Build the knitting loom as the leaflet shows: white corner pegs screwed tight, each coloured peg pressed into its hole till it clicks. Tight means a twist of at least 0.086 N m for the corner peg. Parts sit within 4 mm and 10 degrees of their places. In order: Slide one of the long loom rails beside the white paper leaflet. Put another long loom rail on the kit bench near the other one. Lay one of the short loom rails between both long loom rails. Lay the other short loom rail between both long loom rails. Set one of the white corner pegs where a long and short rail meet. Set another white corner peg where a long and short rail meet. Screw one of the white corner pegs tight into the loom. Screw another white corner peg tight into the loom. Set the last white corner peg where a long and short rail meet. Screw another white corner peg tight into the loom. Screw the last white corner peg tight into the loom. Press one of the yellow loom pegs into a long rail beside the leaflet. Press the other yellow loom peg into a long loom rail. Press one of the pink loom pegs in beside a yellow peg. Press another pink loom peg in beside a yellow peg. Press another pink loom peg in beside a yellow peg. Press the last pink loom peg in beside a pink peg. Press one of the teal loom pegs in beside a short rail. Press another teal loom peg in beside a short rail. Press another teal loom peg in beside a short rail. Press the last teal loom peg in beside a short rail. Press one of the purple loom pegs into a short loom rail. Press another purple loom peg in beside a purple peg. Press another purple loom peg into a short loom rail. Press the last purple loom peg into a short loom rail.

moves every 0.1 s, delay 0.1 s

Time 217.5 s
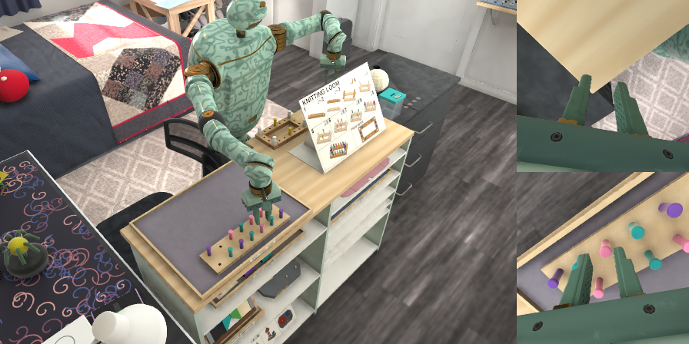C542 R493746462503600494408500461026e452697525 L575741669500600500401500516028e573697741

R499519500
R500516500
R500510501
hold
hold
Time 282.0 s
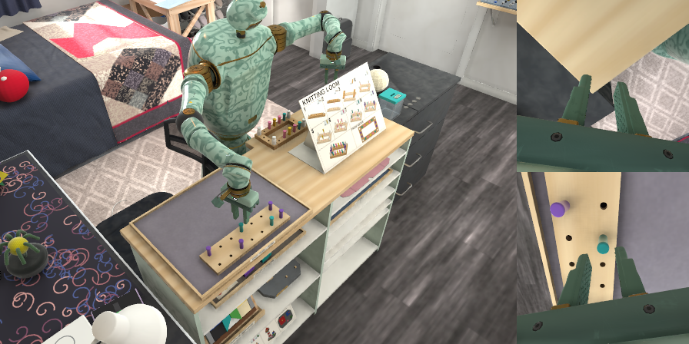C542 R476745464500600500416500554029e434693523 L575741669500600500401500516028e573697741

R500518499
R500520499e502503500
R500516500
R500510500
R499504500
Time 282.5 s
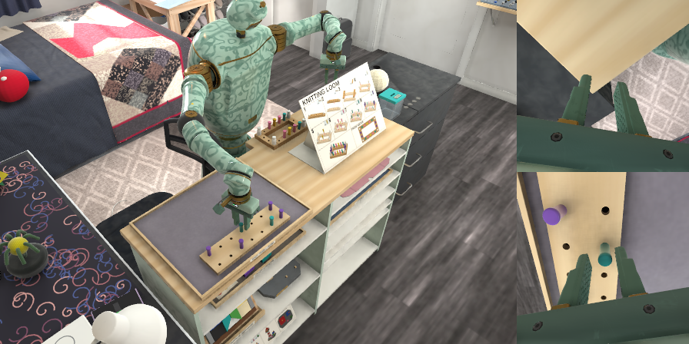C542 R476752463500600500416500554029e435695523 L575741669500600500401500516028e573697741

hold
R500500500500500500471
hold
R500501501
hold
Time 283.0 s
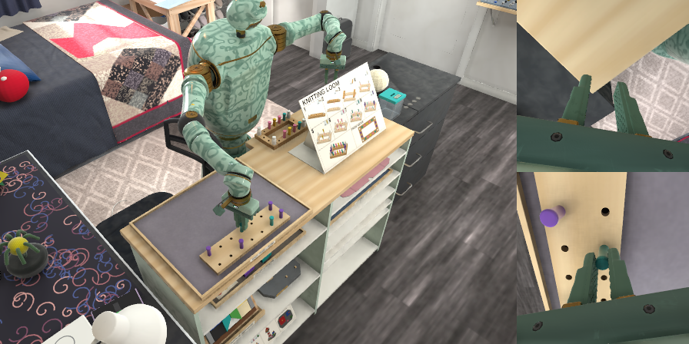C542 R476753463500600500416500554014e435696523 L575741669500600500401500516028e573697741

hold
hold
R499492500
R500481501
R501471508
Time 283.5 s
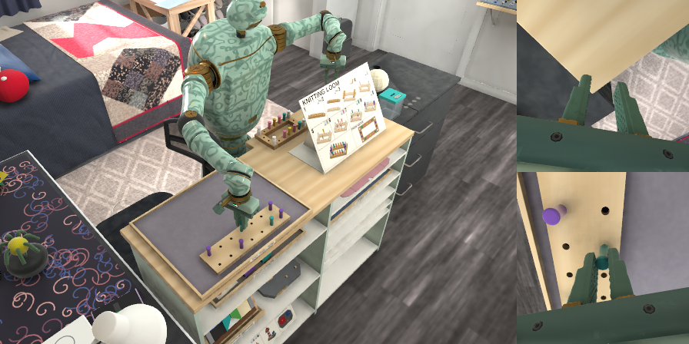C542 R476750463500600500416500554014e435695523 L575741669500600500401500516028e573697741

R503468516
R506477530
R510490544
R511498551
R511500552e480494503
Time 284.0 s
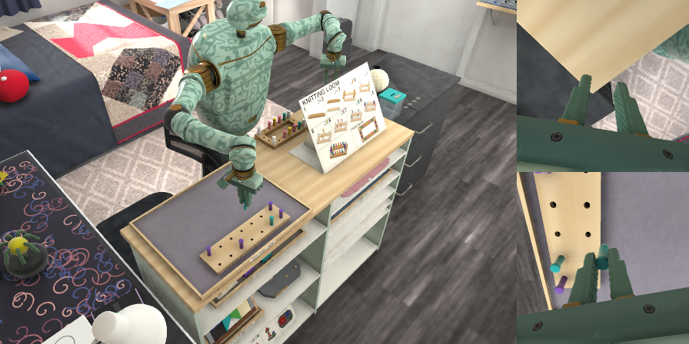C542 R480739481500600498416501554014e422689524 L575741669500600500401500516028e573697741

R511501552e485494503
R511502552e488494503
R512502552
R512501553
R512501553
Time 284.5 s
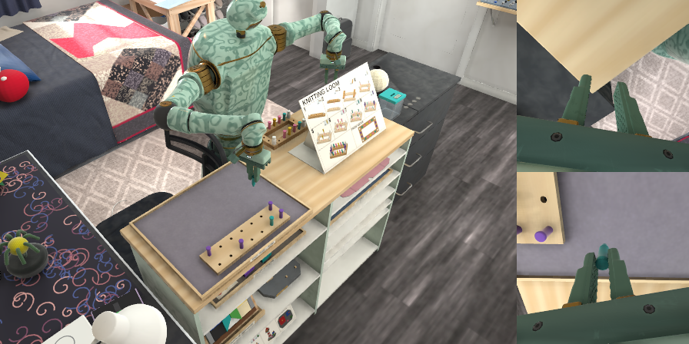C542 R486739506500600499416500554014e416687525 L575741669500600500401500516028e573697741

R512501552
R512502552
R511502553
R512501553
R513501552
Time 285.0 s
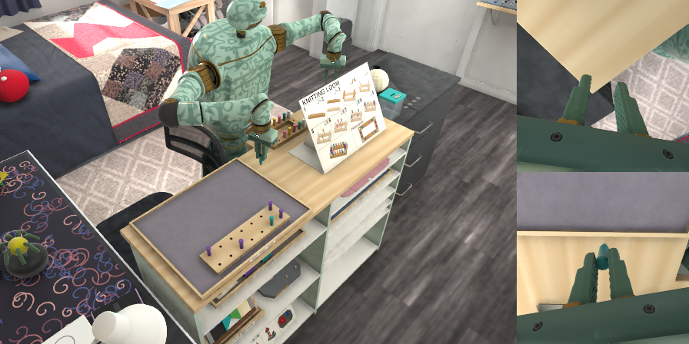C542 R493739535499600499416500554014e420685525 L575741669500600500401500516028e573697741

R514501552
R515501552e532482503
R516501551
R518501550
R521502550502500499500
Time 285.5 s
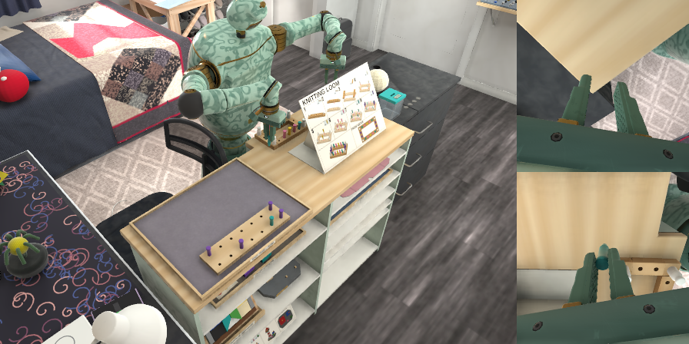C542 R502739562499600498416500554014e438677526 L575741669500600500401500516028e573697741

R522503547
R519511539
R515519530
R509521517
R503519506
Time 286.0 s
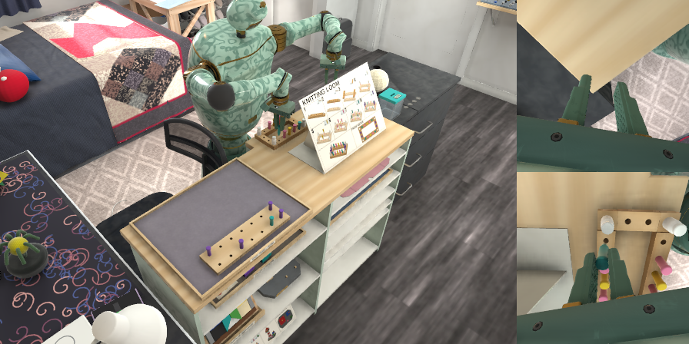C542 R512745583500600500416500554014e463675532 L575741669500600500401500516028e573697741

R500511501
R500504501
hold
hold
R498503500
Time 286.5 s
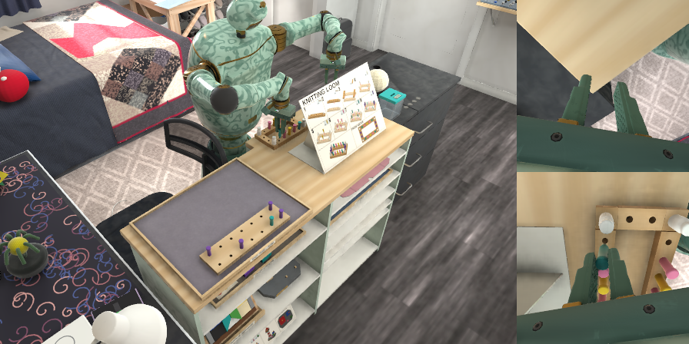C542 R512748583500600500416500554014e463677532 L575741669500600500401500516028e573697741

R498505500
R498506500
R499506500
R500508500
R500511500
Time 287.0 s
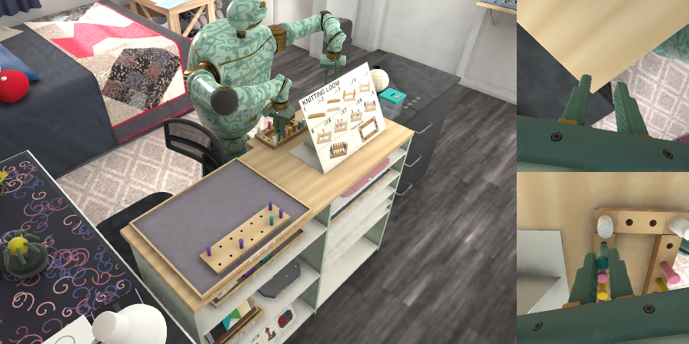C542 R512750583500600500416500554014e463678532 L575741669500600500401500516028e573697741

R499515501
R499516501
R499513501
hold
R499503500
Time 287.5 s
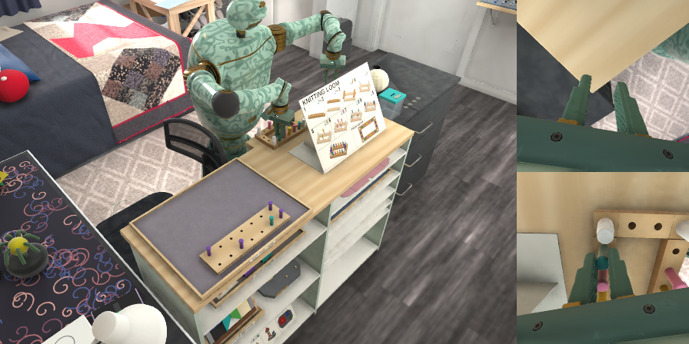C542 R512754583501600499416501554014e464681531 L575741669500600500401500516028e573697741

R499498500
R499497501
hold
hold
R500500500
